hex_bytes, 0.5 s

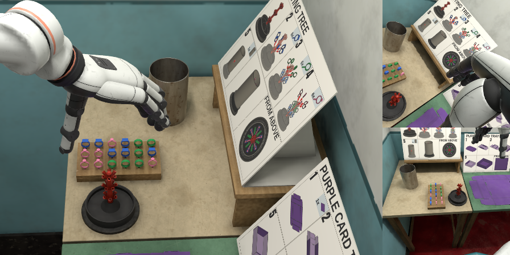R -101 797 820, 0 100 0, 83 0 56, 136, tips 21 -15 175, 30 148 177, 6 149 178, -18 150 173, -40 147 146. Base. Camera 1157, 4 69 72, 100 -6 0

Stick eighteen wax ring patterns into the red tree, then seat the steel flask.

8037FAA2B800800800000800800800800800800800800800800800800800800800800800800
